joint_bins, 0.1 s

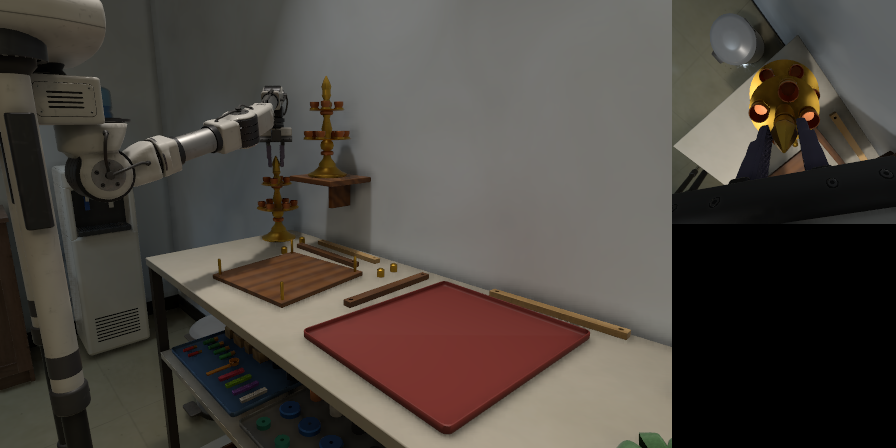R joints -4 102 -78 44 90 -107 165, 838 300 266, 0 0 -100, 90 -43 0, 30. Torso joints 600. Base. Camera 58 -953 387, 63 75 -22, 77 -64 -1

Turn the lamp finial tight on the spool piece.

127 128 128 127 128 128 128 101 128 128 128 128
